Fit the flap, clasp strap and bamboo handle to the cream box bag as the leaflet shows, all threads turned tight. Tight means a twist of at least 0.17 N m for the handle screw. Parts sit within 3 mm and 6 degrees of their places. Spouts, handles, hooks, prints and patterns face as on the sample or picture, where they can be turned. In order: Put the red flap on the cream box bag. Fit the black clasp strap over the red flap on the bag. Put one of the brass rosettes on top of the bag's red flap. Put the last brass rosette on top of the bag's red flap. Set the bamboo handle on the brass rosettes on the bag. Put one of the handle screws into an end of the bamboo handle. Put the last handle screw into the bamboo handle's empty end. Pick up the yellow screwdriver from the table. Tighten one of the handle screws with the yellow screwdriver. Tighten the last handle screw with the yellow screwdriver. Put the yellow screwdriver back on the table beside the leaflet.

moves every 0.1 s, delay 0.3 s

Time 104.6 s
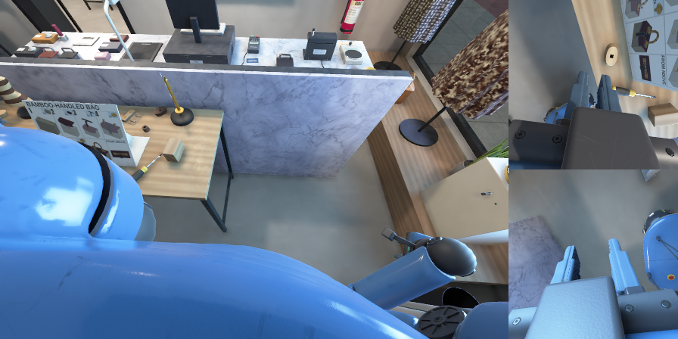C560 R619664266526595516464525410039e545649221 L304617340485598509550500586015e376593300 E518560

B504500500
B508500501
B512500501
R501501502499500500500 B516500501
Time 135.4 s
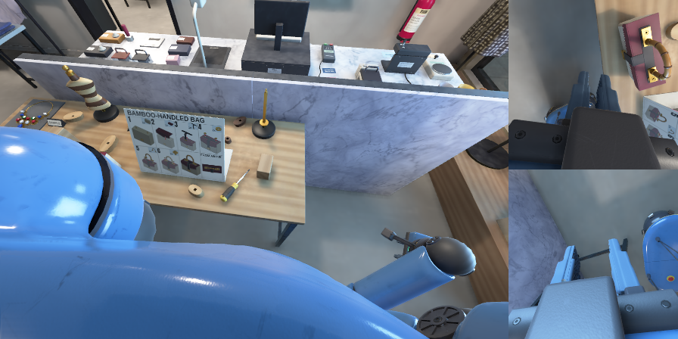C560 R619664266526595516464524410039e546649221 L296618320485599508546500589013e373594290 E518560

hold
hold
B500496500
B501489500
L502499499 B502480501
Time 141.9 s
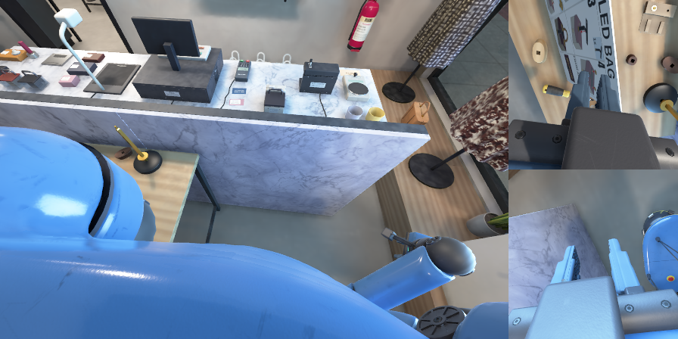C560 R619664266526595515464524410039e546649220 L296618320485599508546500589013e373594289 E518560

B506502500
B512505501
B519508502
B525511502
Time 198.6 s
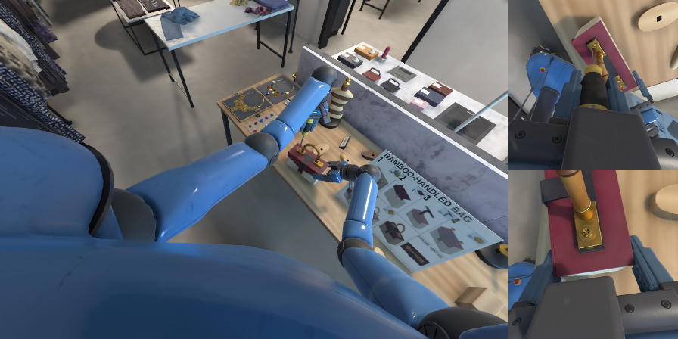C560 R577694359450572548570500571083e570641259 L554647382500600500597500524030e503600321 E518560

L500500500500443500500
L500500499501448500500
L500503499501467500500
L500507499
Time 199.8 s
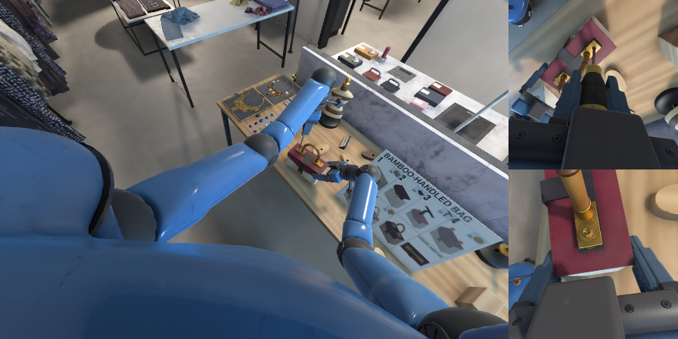C560 R577694359450572549570500571083e570641260 L553648382500600500538500592030e503601321 E518560

L500503500500553500500
L501503501499553500500
L501502501499553500500
L501503500500553500500
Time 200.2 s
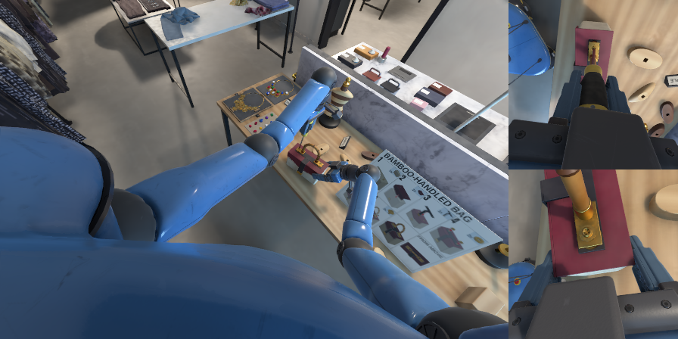C560 R577694359450572549570500571083e570641260 L553648382500600501588500547030e503601321 E518560

L500502500500553499500
L500502499500553499500
L501502499500553500500
L501502501499553500500
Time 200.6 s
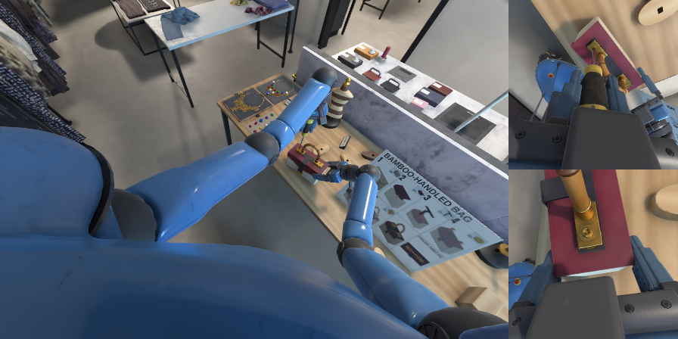C560 R577694359450572549570500571083e570641260 L554648382500600500592500462030e503600321 E518560

L501502500499553500500
L500502499500553499500
L501502499500553500500
L501502498500552500500
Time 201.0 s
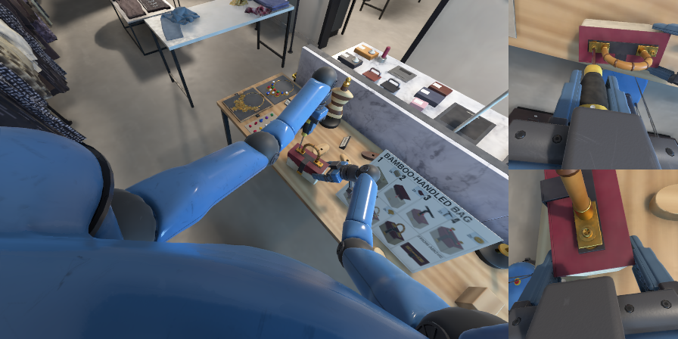C560 R577694359450572549570500571083e570641260 L554648383500600500547500412030e503599322 E518560

L500502498500552500500
L500502499499553500500
L500502499499553500500
L500502500499552500500
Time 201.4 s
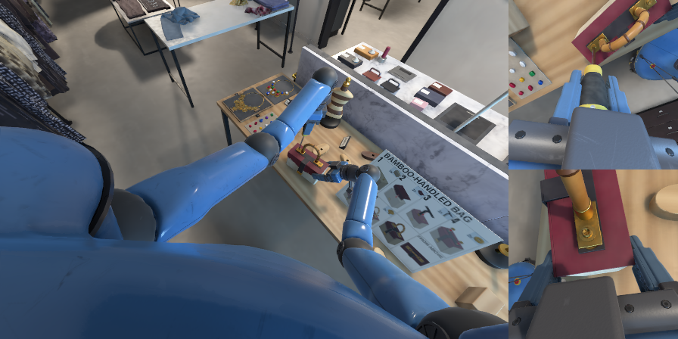C560 R577694359450572549570500571083e570641259 L554648382500600501471501404030e503601321 E518560

L500502500499552500500
L500502500499552500500
L500502498500553500500
L500502499500549500500
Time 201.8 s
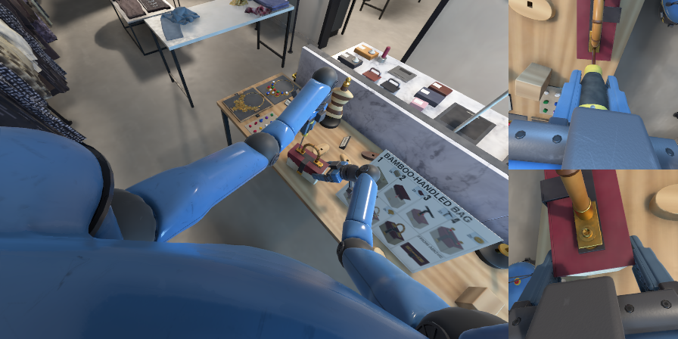C560 R577694359450572549570500571083e570641260 L554648382500600500412500453030e503600321 E518560

L498502499500531499500
hold
hold
hold
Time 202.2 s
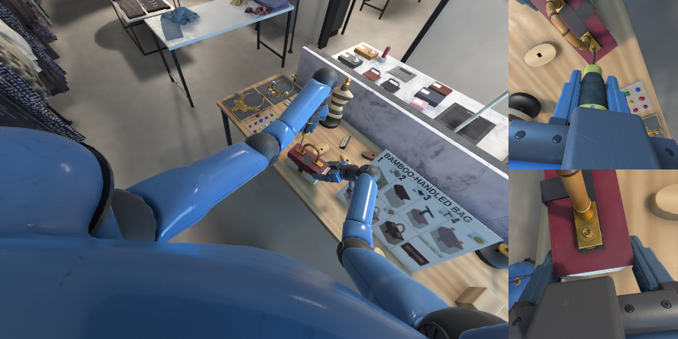C560 R577694359450572549570500571083e570641260 L554648382500600501401500516030e503601321 E518560

L500498500
L501495499500496501500
L502494499500476501500
L501496500500455500500
L498498501500446499500
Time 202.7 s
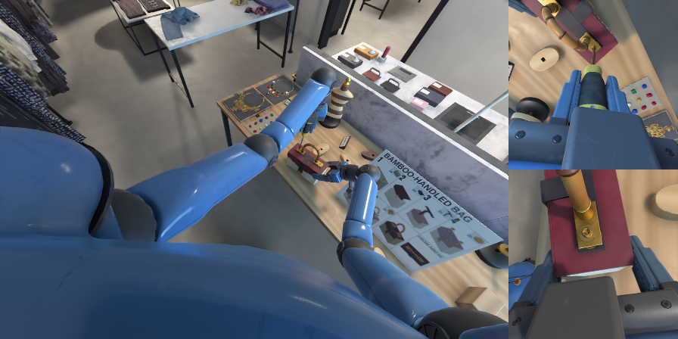C560 R577694359450572549570500571083e570641259 L554648382500600501401500515030e503601321 E518560

L499499501500444500500
L500500500500444500500
L501499500500444500500
L500500500500443500500
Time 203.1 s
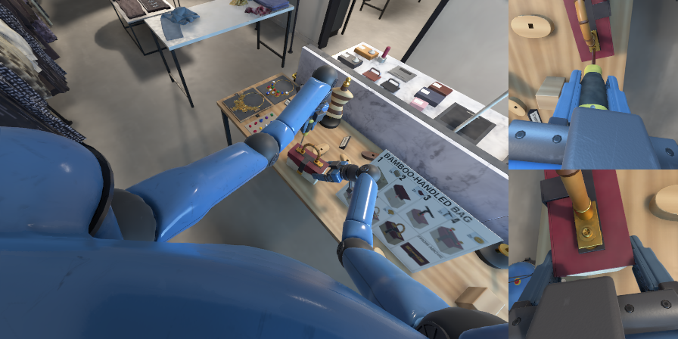C560 R577693359450572549570500571083e570641259 L554647382500600500418500443030e503600321 E518560

L500499501500443500500
L499499501500444500500
L499499500500444500500
L500499500500443500500
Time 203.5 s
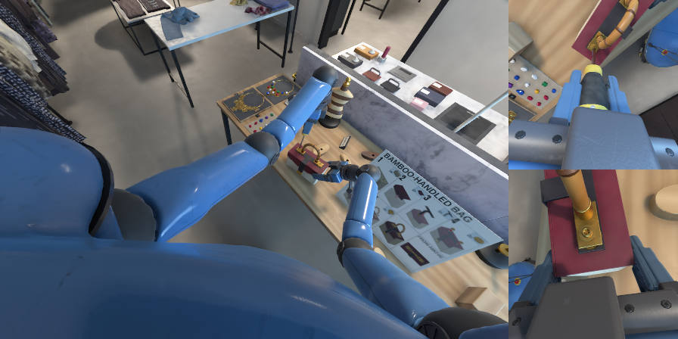C560 R577693359450572549570500571083e570641259 L554647382500600500489500401030e503599321 E518560

L500499500500443500500
L499499500500444500500
L499500500500444500500
L500500498501444500500
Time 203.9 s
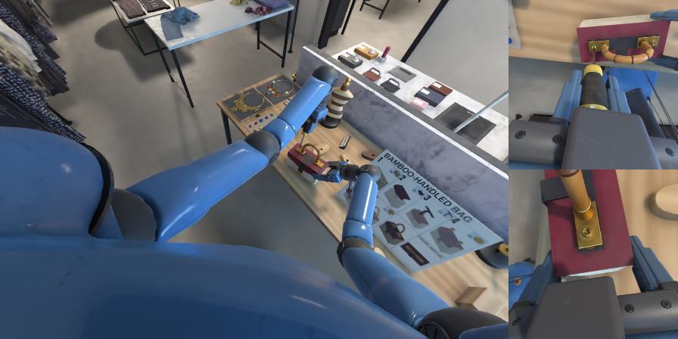C560 R577693359450572548570500571083e570641259 L554647382500600500568500427030e503599322 E518560

L500499498501444500500
L500499500500443500500
L498499500500443499500
L498499500500443499500
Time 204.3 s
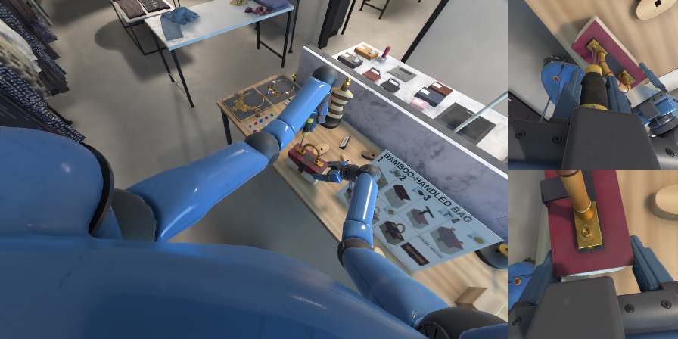C560 R577693359450572549570500571083e570641259 L554647382500600500600500503030e503600321 E518560

L500500499500444500500
L501498499500444500500
L500500499500448500500
L500504500500467500500
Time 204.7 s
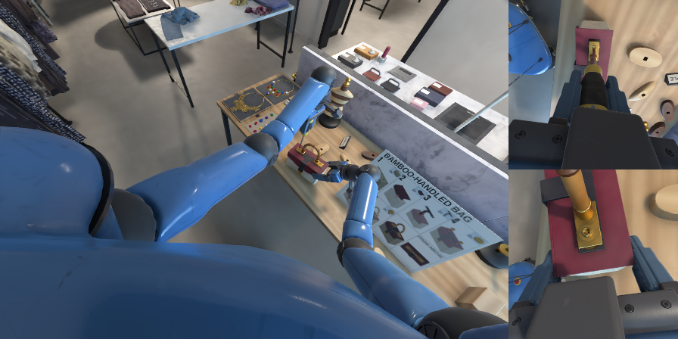C560 R577693359450572549570500571083e570641259 L553647382500600500563500578030e503600321 E518560

L500507500
L500504500500498500500
L500503500
hold
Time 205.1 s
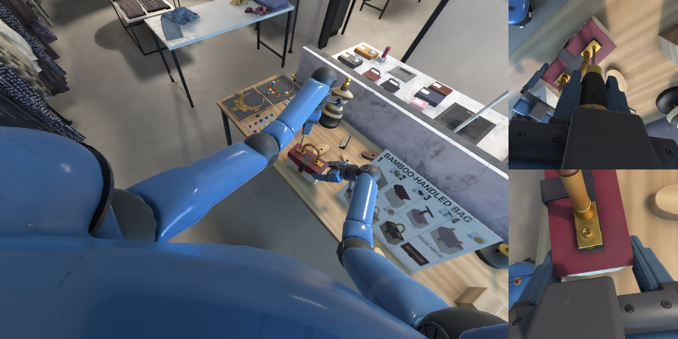C560 R577693359450572549570500571083e570641259 L553648382500600500517500598030e503600321 E518560

hold
L500503500500522500500
L500503500500544500500
L500503500500552500500
L500503500500553500500
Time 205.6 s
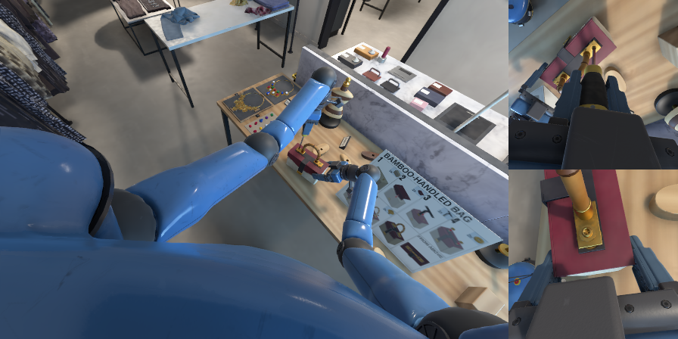C560 R577694359450572549570500571083e570641260 L554648382500600500521500598030e503600322 E518560

L499503500500553499500
L499503500500553499500
L501503500500553500500
L501503500500553500500
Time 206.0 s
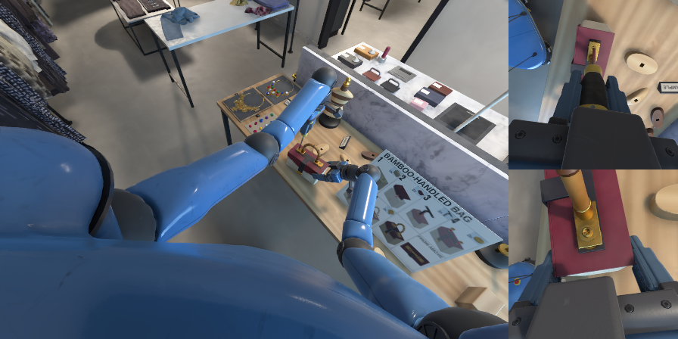C560 R577694359450572549570500571083e570641260 L554648382499600500583500556030e503601321 E518560

L501503500500553500500
L501503501499553500500
L501503501499553500500
L500503499500553499500
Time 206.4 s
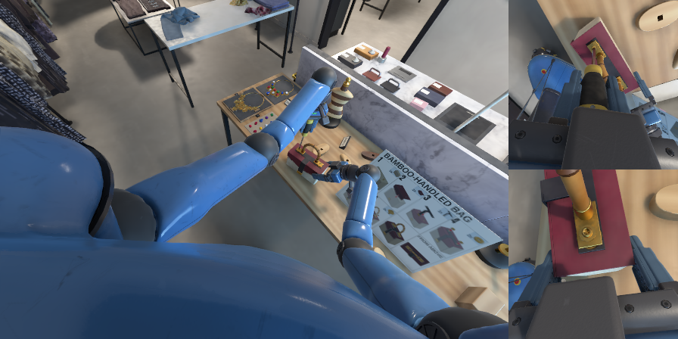C560 R577694359450572549570500571083e570641260 L554648382500600501598500481030e503600321 E518560

L500503499500553499500
L501502499500554500500
L501502499500553500500
L501502500499553500500
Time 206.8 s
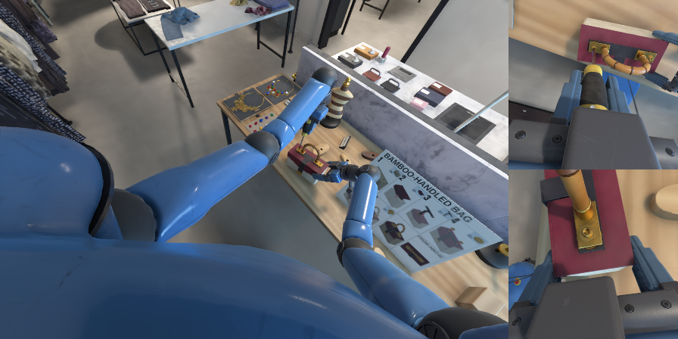C560 R577694359450572549570500571083e570642259 L554648382500600501548501412030e503600321 E518560

L501502500499553500500
L499502498500553499500
L500502498500553499500
L501502500499553500500
